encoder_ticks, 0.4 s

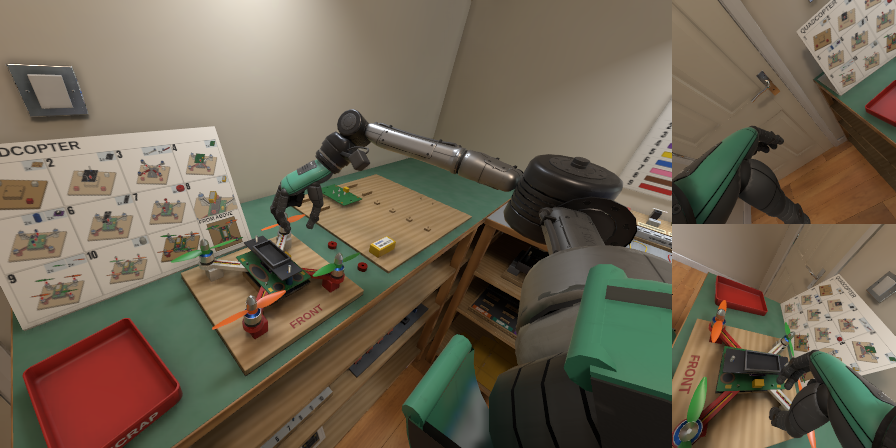R joints 121 77 -111 86 124 -69 -53, 510 -386 993, -1 1 -100, 55 83 0, 32, tips 15 23 124, 24 70 125, 6 70 125, -10 40 66, -21 39 60. L joints 52 76 -15 130 74 -93 42, 432 286 1086, 1 0 -100, -100 1 -1, 96, tips 15 12 123, 21 -106 124, 4 -106 125, -13 -107 122, -28 -104 102. Torso joints 231. Base. Head -46 26. Camera 127 -66 1305, 56 -64 -52, -71 -70 10
3424,2928,787,3031,3459,1268,1441,32,15,23,124,24,70,125,6,70,125,-10,40,66,-21,39,60,2642,2911,1882,3532,2893,987,2528,96,15,12,123,21,-106,124,4,-106,125,-13,-107,122,-28,-104,102,231,0,0,2048,1528,2345

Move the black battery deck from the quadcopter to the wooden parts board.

3369,2821,820,2983,3557,1160,1218,33,15,23,124,24,70,125,6,71,125,-10,40,65,-21,39,59,2643,2910,1882,3532,2894,986,2528,96,15,12,123,21,-106,124,4,-106,125,-13,-107,122,-28,-104,102,231,0,0,2048,1529,2344
